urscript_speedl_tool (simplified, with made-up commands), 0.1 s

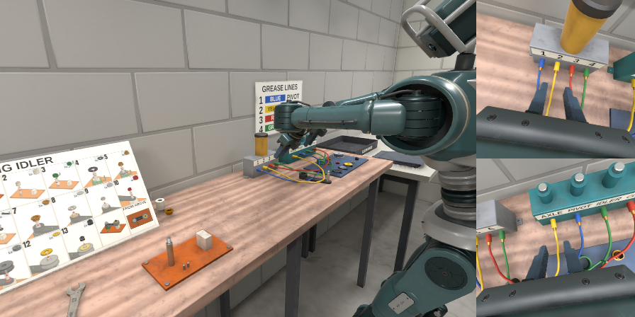R 353 326 1318, -35 87 35, 71 0 71, 30. L 178 331 1140, -41 81 42, 72 0 69, 30. Base. Camera 451, -1 29 96, 100 3 0

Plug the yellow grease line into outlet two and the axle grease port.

right: speedl(in_tool([-0.008, 0.003, -0.010, 0.00, 0.00, 0.00]), a=5)
right: rq_move(186)
left: speedl(in_tool([-0.010, 0.006, -0.014, 0.00, 0.00, 0.00]), a=5)
left: rq_move(185)
set_base([0.000, 0.000, 0.00])
